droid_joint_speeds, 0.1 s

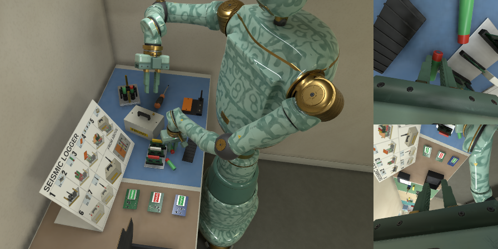R joints 72 53 -62 128 110 -90 5, 395 -125 395, 24 47 -85, -96 1 -27, 23. L joints 41 -11 -89 59 62 -87 8, 319 -114 16, 8 -2 -100, 99 -10 8, 17. Torso joints 517. Base. Camera 596 579 1040, -29 -59 -75, -92 40 5

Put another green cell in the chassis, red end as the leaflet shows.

[0.33, -0.53, -0.19, -0.13, -0.03, -0.20, 0.51, 0.65, 0.08, 0.29, 0.13, 0.92, 0.26, -0.75, 0.57, 0.90, 0.000, 0.000, 0.000, 0.00]
